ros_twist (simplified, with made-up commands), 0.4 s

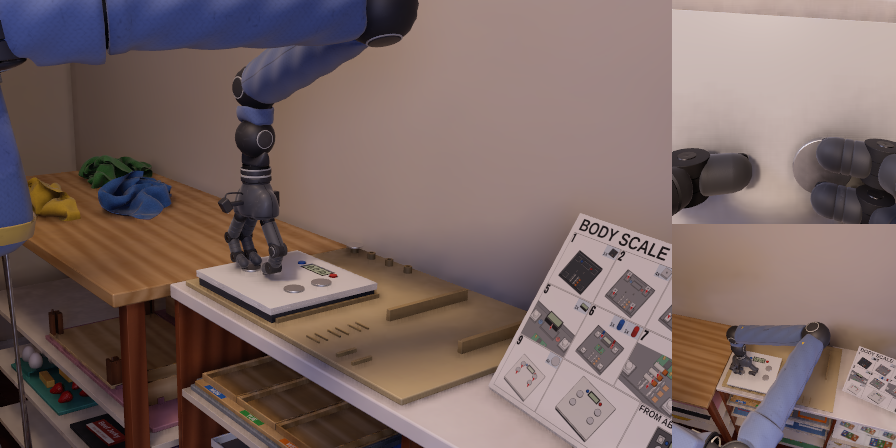R 652 6 49, 0 -3 -100, -1 100 -3, 37, tips 0 -31 159, 15 29 159, -15 28 159. Base. Camera -241 -1405 588, 59 77 -26, 80 -61 2

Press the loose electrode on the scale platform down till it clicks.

twist: {linear: {x: -0.003, y: 0.001, z: -0.032}, angular: {x: 0.00, y: 0.00, z: 0.00}}
gripper: {position: 0.038}
thumb: {thumb_x: 0.000, thumb_y: 0.000, thumb_z: 0.000}
index: {index_x: 0.000, index_y: 0.000, index_z: -0.001}
middle: {middle_x: 0.000, middle_y: 0.000, middle_z: 0.000}
cmd_vel: {linear: {x: 0.000, y: 0.000}, angular: {z: 0.000}}
